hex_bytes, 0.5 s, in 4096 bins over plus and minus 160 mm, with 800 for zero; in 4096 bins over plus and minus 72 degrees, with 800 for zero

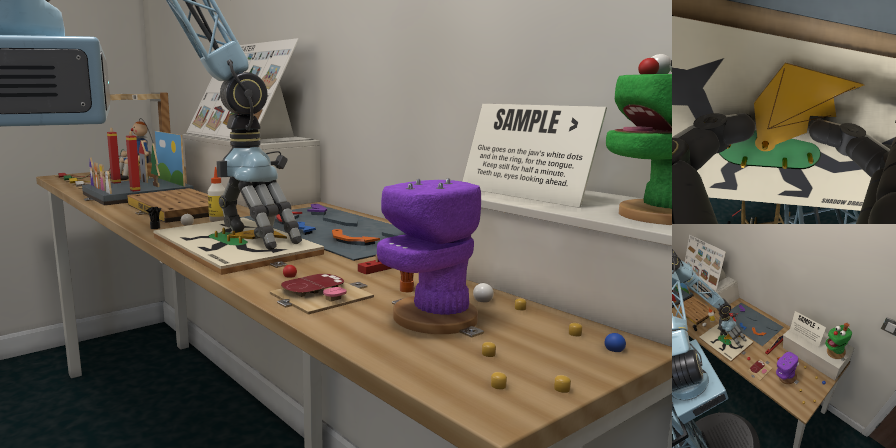R -179 294 1213, 1 100 -1, 68 -1 -74, 51, tips 0 -40 161, 30 113 166, 0 34 160, -30 113 167. Camera 313, 0 22 97, 100 1 0

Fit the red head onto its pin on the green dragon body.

87F7B26D37FE8007C6B9F80086F7E680088D78D8007BE80180089B783
